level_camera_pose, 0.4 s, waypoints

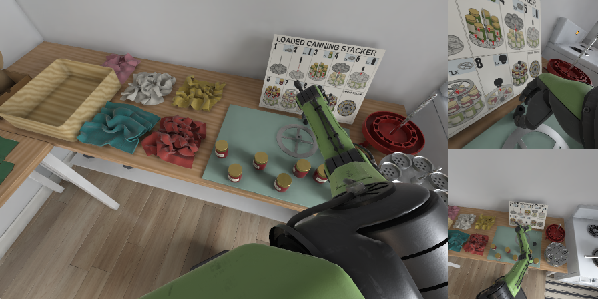R 361 653 592, -7 96 27, 97 0 24, 33, tips 15 23 124, 23 70 125, 6 71 125, -10 40 66. Base. Head -25 57. Camera 710, 0 84 54, 100 0 0
R590663398493596527597500524033t500500500i500500500m500500500r500500500 B500500500 E500500

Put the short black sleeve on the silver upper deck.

R590666398492596526596500527033r500500499
